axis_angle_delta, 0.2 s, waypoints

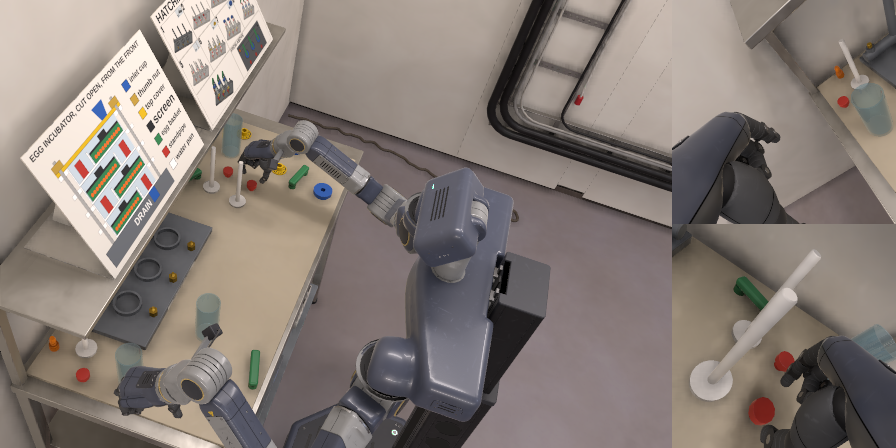R 573 -440 922, 4 -1 -100, 98 -17 4, 28, tips 15 17 124, 15 77 125, 6 44 74, -10 40 66, -21 39 60. L 485 378 1122, 0 0 -100, -100 0 0, 72, tips 15 12 123, 15 -106 124, 7 -44 75, -10 -40 66, -21 -39 60. Base. Camera 184 898 2344, 6 -66 -75, -94 -28 17

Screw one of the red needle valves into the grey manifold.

right position: 0.0 -0.1 -2.0; gripper: 2.1; thumb: 0.0 0.5 0.0; index: 0.0 -0.4 0.0; middle: 0.0 0.0 0.1; ring: 0.0 0.0 0.1; little: 0.0 0.0 -0.1
left position: 0.0 0.0 0.0; gripper: 7.2; thumb: 0.0 0.0 0.0; index: 0.0 0.0 0.0; middle: 0.0 0.0 0.0; ring: 0.0 0.0 0.0; little: 0.0 0.1 0.0
base: 0.0 0.0 0.0
